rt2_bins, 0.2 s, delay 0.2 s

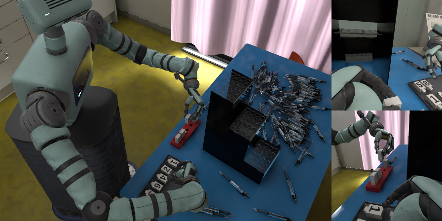R 460 -184 68, -63 38 -68, 51 86 1, 15, tips 13 20 105, 13 58 105, 6 36 62. L 486 36 107, -36 -68 -64, -89 46 0, 9, tips 13 -27 104, 17 -49 105, 3 -49 105. Base. Camera 506 -769 1081, -9 64 -76, 99 13 -1

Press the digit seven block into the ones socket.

0 128 128 127 128 128 128 208 128 128 128 128 128 128 128 128 128 128 128 127 128 128 128 255 128 128 128 128 128 128 128 128 128 128 128 128
